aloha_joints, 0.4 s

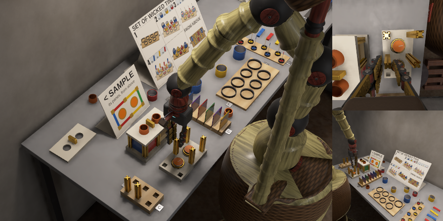R joints -26 -9 42 120 -1 28 111, 345 155 99, -1 -1 -100, -100 -9 1, 28. Torso joints 257. Base. Camera -300 985 1398, 44 -52 -74, -75 -66 2
[-0.461, -0.154, 0.725, 2.089, -0.010, 0.488, 1.946, 0.21, 0.257, 0.000, 0.000, 0.000]

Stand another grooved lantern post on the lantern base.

[-0.543, -0.196, 0.652, 2.080, -0.008, 0.612, 2.025, 0.21, 0.258, 0.000, 0.000, 0.000]
